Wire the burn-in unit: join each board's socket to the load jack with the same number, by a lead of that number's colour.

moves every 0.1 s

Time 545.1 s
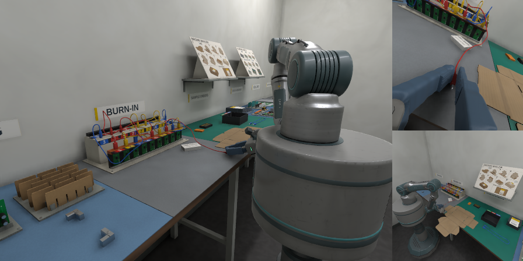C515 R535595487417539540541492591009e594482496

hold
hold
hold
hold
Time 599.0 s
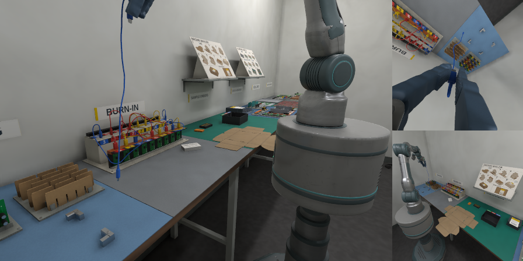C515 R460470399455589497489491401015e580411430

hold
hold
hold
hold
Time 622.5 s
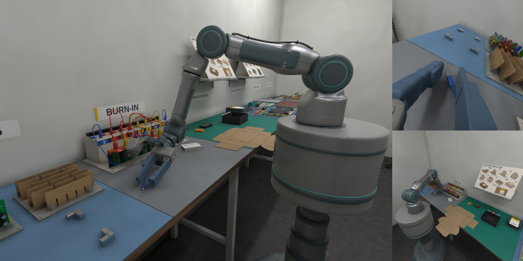C515 R452591407463539416408491537031e516480456

R499502503500504500500
R499503503500505500500
R500503502
R501504501
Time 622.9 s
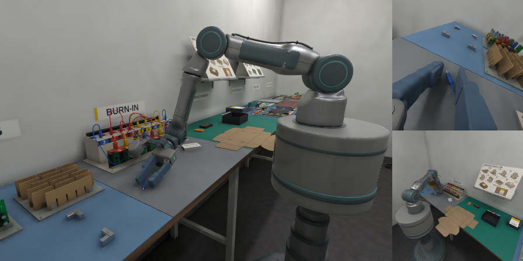C515 R452593408458539418410491542031e516480456

R501505500
R501504500
R501504500
R501498500
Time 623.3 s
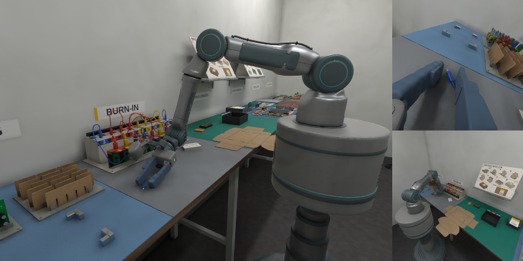C515 R452594408459538417409492542031e515482457

hold
R501498500
hold
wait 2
R501498499
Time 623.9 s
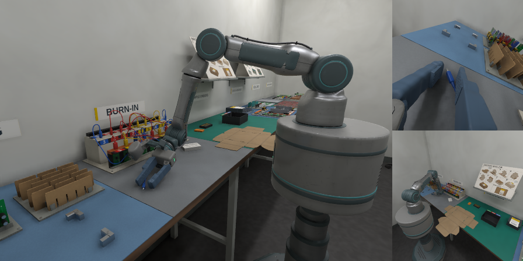C515 R451594408458539418410492542031e515482456

R500499498
R501499498
R502499498
R502499499501500501469
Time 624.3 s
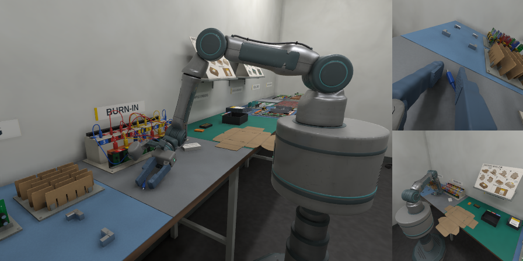C515 R452594407459539418409491542031e515482456

hold
hold
hold
hold
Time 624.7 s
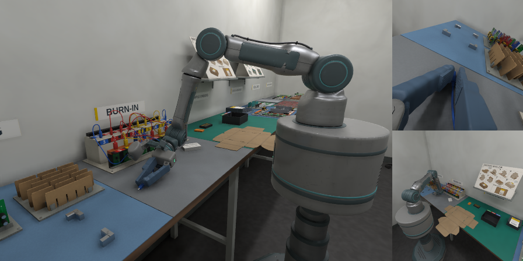C515 R452594407458539418410491542009e515481456

hold
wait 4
R501495500
R502490501500499500500
R503482504501498500500
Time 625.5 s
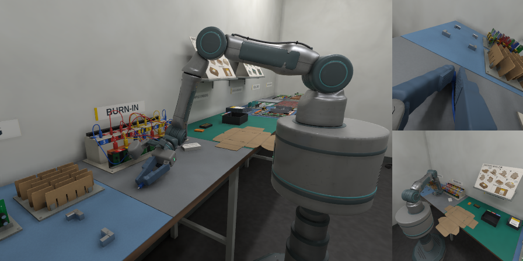C515 R452593407459539418409490541009e516480456

R504475509503496500500
R505465518508493500500
R508459528514489500500
R511455539521485501500
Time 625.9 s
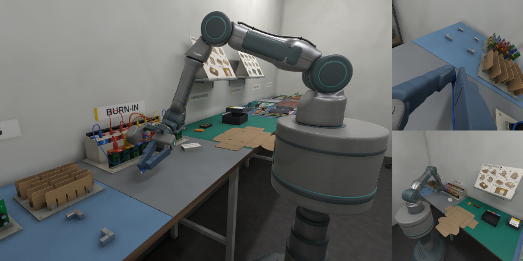C515 R453580414466548419406486531009e521466459

R511455549527483502500
R510459557531484502500
R509464562533486503500
R507470567534488503500
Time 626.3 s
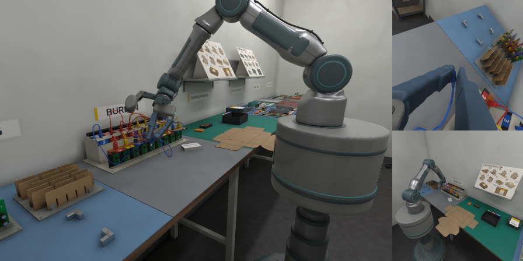C515 R458563437480577440403476501009e535445461

R505474572534490503500
R504477575534492503500
R503478576534493503500
R501480575532494503500
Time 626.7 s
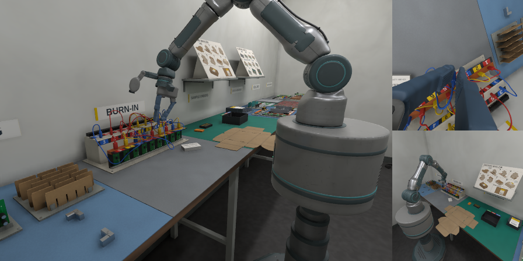C515 R459554467481596479405476477009e544434461

R497482574530494504500
R490486573527495504500
R484490570524496504500
R478499564520497504500
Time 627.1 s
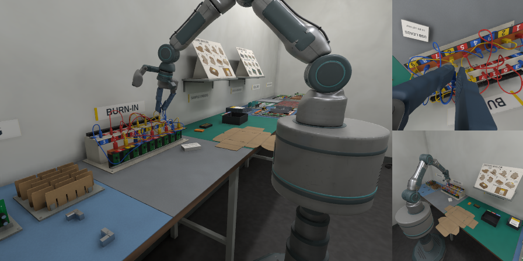C515 R455549498476596514409483463009e546434463

R475506556516497504500
R476514544512498503500
R479519533508499502500
R484522521505500502500
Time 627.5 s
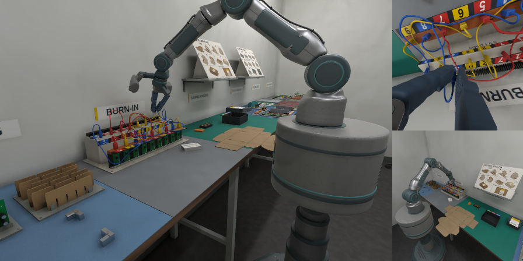C515 R445554517472591529411487457009e538444469

R488522512
R493518506
R496513504
R499507502
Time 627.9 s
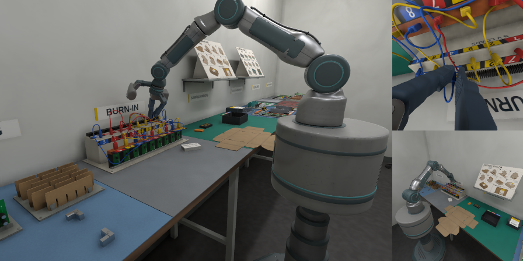C515 R441562521471591531411486457009e534451472

R500503501
R501501500
hold
hold
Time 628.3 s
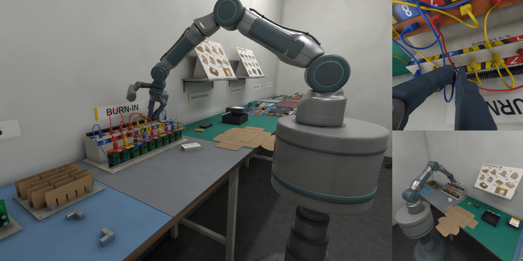C515 R440563521471590531411486457009e533452472

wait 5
R506499501
R509501503500499501500
R508504503
R504506501
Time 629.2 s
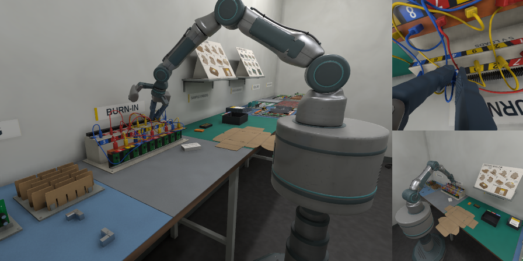C515 R443564522470590531411485457009e534451473

R501505500
R500503499
R500500498
R499498496500500500500
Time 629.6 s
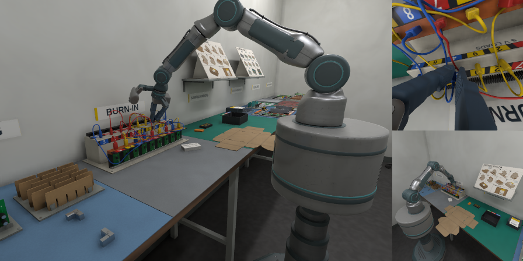C515 R442567521470590531411486457009e533452473

R498498495
R498499496
R500499498
hold
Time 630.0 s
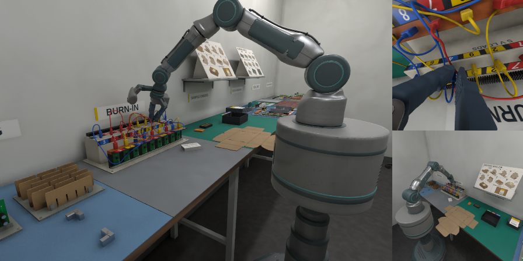C515 R441566520471590531411486457009e533452472

hold
R502498501
hold
R502498501
hold
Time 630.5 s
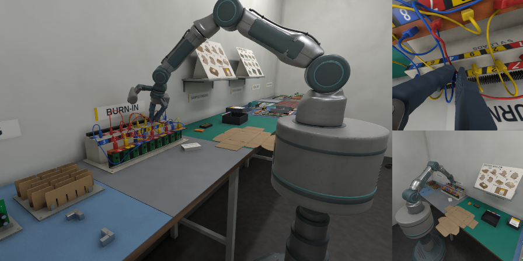C515 R441566520470590531411486457009e533452472

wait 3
R502498499
R502499500500501500500
R501500501
R500502502
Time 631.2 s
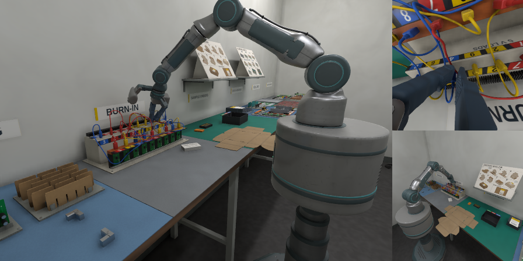C515 R441566520471590531411486457009e533452472

R501503501
R502504499
R502504499
R502504499
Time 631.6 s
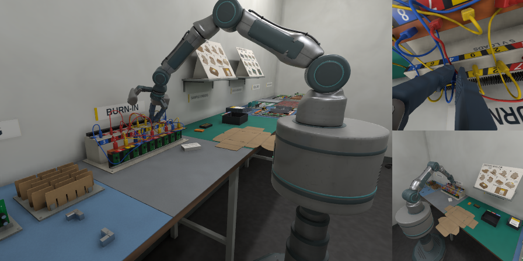C515 R441568520471590532411486457009e532453472

hold
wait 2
R502505499
R502507499
R502509499
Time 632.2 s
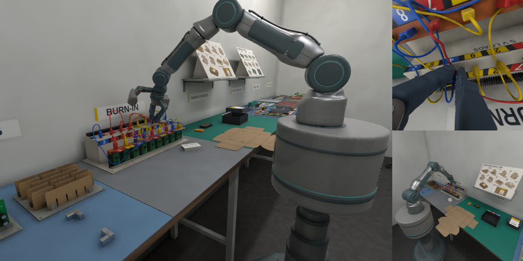C515 R441568520470590532411486457009e532453472

R502510499
R502510500
R502509500497500499500
R503510499493500496500
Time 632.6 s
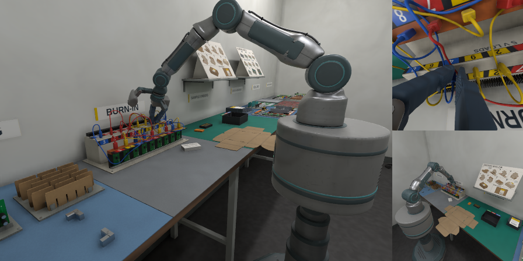C515 R441569520470590531411486457009e532454473

R503510498490500495500
R503510498489500494500
R503510498490500495500
hold
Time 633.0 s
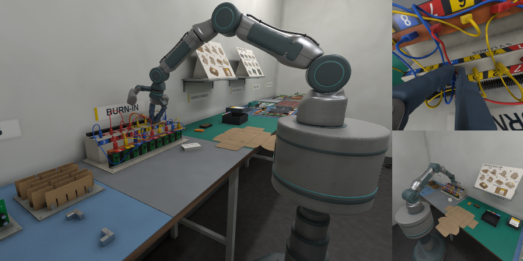C515 R442569520477595520410487459009e531457476

hold
hold
R502507499
R502504499498500499511
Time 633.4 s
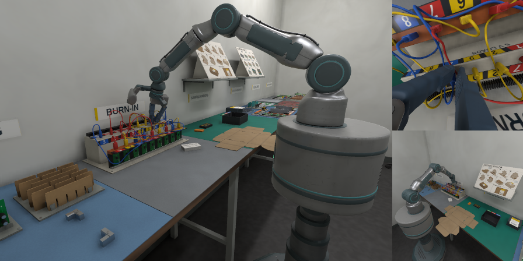C515 R442569519477596519410487459009e531458476

hold
R502503500
R502499500
hold
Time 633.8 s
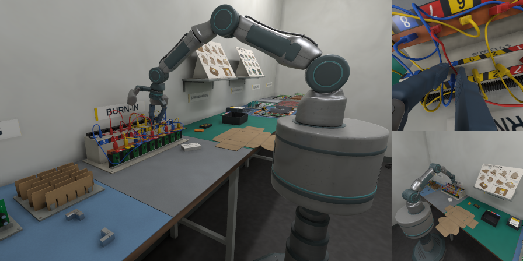C515 R442570519478596517410487459020e531458476

R502496500
R502494500
R501493500
R501496500
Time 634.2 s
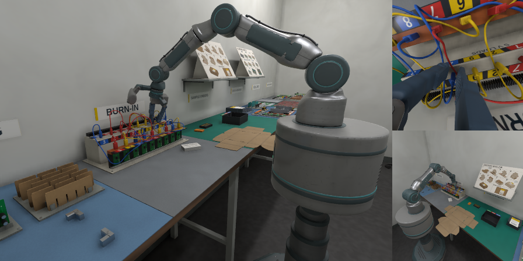C515 R442569519478596517410487459020e531457476

hold
hold
R501497499
R502495498
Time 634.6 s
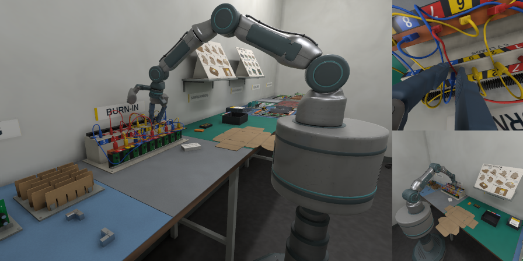C515 R442568519478596517410487459020e531457476

R503490496
R504486493500500500505
R509478489
R514471486500500500516
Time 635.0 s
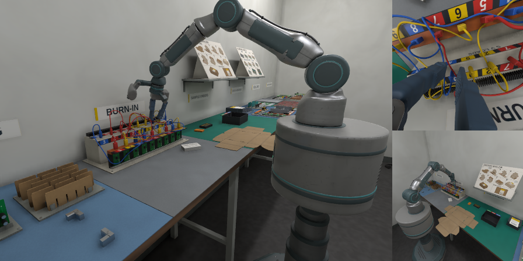C515 R444562516478596517410487459029e534452474

R524464483500499500500
R532461481499499499518
R542461480499499498500
R549465478499499497523
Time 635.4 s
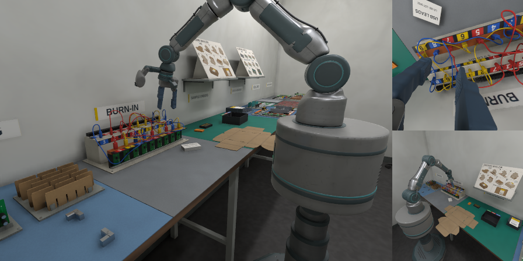C515 R458546508479596517410487458058e545436468

R554472476498499497500
R554477475498499496518
R549483478498499496500
R541488481498499496505
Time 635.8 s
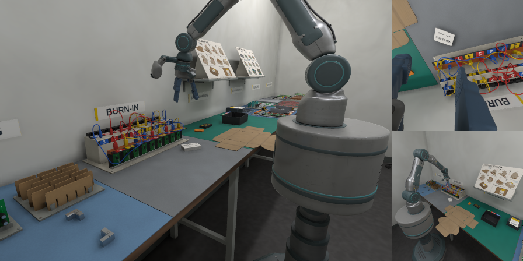C515 R479538498482597514411490456089e562421461

R529493487
R518495492499500497500
R509497496
hold
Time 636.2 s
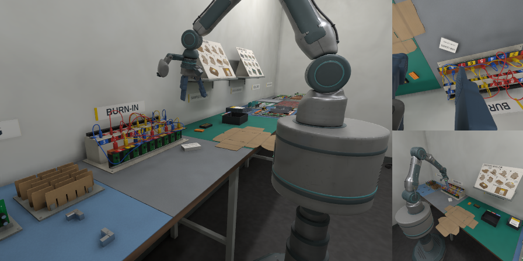C515 R486536495485598513410492456090e567417458

hold
R501499500
hold
hold
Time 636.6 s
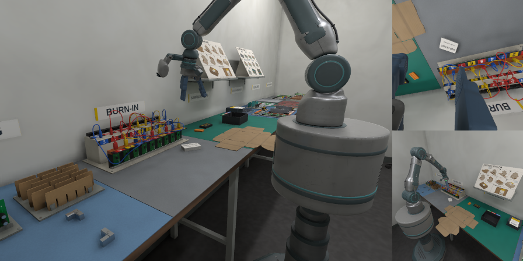C515 R486536495485598513410492456090e567417458

hold
hold
hold
hold
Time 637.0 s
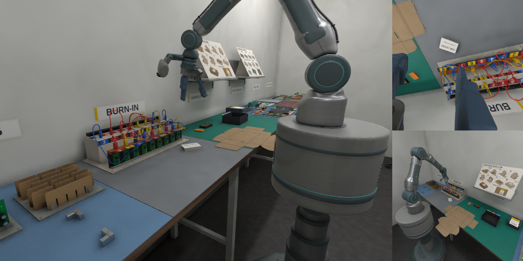C515 R486536495485598513410492456090e567417458

done
